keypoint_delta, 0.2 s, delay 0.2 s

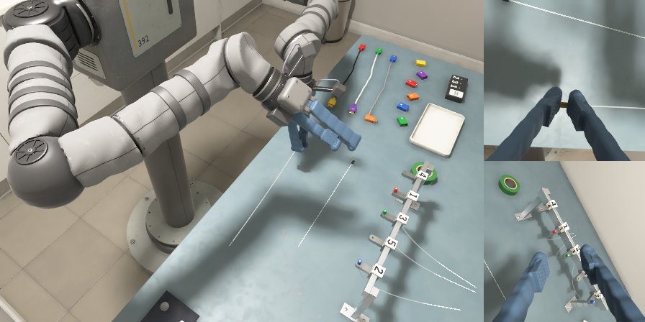R 192 492 450, 81 54 -23, 31 -72 -61, 40. L 148 667 595, 11 95 -28, -55 -18 -82, 8. Camera 750, 0 78 63, 100 0 0

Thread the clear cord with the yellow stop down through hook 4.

R452485557513475453516452503 L511381497504492482494500495
